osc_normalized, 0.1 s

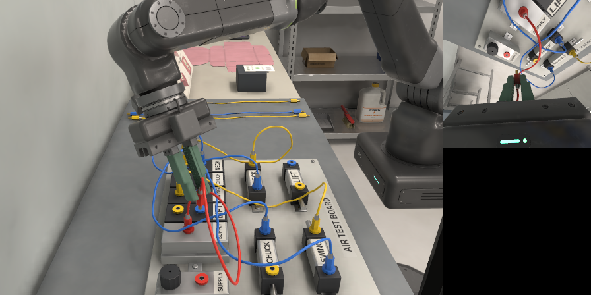R 595 400 194, -33 30 -90, -77 -64 6, 12. Base. Camera 571 898 524, -2 -88 -47, -100 2 0

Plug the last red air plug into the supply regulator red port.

[0.005, 0.054, -0.113, 0.059, 0.013, 0.040, 0.99, 0.000, 0.000, 0.000]
